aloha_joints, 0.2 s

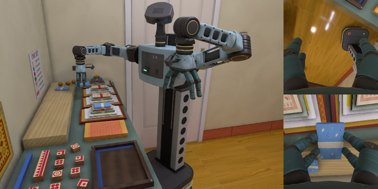R joints 77 87 -72 115 91 -95 -33, 398 -398 67, 1 -1 -100, 50 87 0, 48, tips 19 -32 131, 19 32 131, -19 32 131, -19 -32 131. L joints 11 112 9 102 -63 104 -75, 367 434 235, 0 0 -100, 0 -100 0, 112, tips 19 66 131, 19 -66 131, -19 -66 131, -19 66 131. Torso joints 622. Base. Camera 933 881 472, -60 -72 -34, -77 64 1
[0.191, 1.962, 0.154, 1.789, -1.103, 1.811, -1.303, 1.00, 0.019, 0.066, 0.131, 0.019, -0.066, 0.131, -0.019, -0.066, 0.131, -0.019, 0.066, 0.131, 1.350, 1.524, -1.257, 2.000, 1.582, -1.652, -0.575, 0.43, 0.019, -0.032, 0.131, 0.019, 0.032, 0.131, -0.019, 0.032, 0.131, -0.019, -0.032, 0.131, 0.622, 0.000, 0.000, 0.000]

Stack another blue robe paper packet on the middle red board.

[0.191, 1.961, 0.154, 1.789, -1.104, 1.811, -1.303, 1.00, 0.019, 0.066, 0.131, 0.019, -0.066, 0.131, -0.019, -0.066, 0.131, -0.019, 0.066, 0.131, 1.337, 1.514, -1.243, 2.218, 1.611, -1.648, -0.397, 0.29, 0.019, -0.028, 0.130, 0.019, 0.023, 0.129, -0.019, 0.023, 0.129, -0.019, -0.024, 0.129, 0.622, 0.000, 0.000, 0.000]
